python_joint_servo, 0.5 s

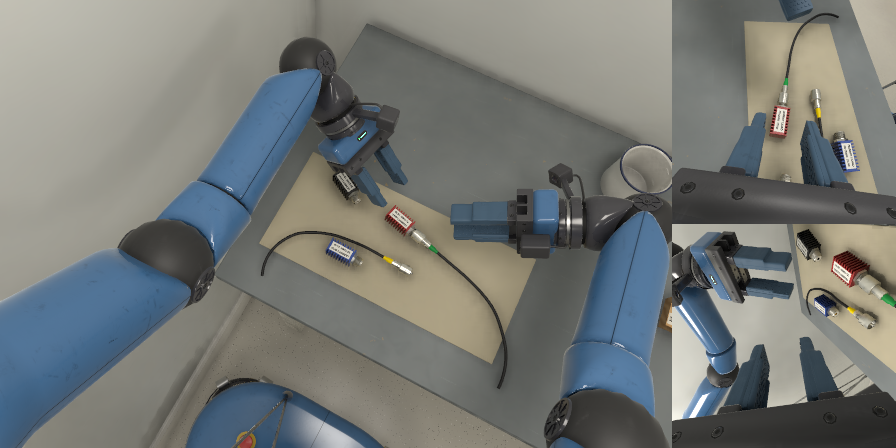R joints 2 42 31 64 -106 164, 560 -40 155, -36 88 -31, -4 -35 -94, 34. L joints 2 32 54 43 -98 77, 580 79 99, -17 -68 -71, -97 24 0, 38. Torso joints 762. Base. Camera 268 3 871, 27 14 -95, 48 -88 0
right.servo_j([0.038, 0.727, 0.534, 1.125, -1.850, 2.868])
right.gripper.move(0.034)
left.servo_j([0.028, 0.558, 0.948, 0.753, -1.713, 1.335])
left.gripper.move(0.038)
torso.move(0.762)
base.move(0.000, 0.000, 0.000)

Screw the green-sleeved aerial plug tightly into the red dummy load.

right.servo_j([0.038, 0.726, 0.536, 1.125, -1.850, 2.869])
left.servo_j([0.040, 0.558, 1.000, 0.762, -1.763, 1.364])
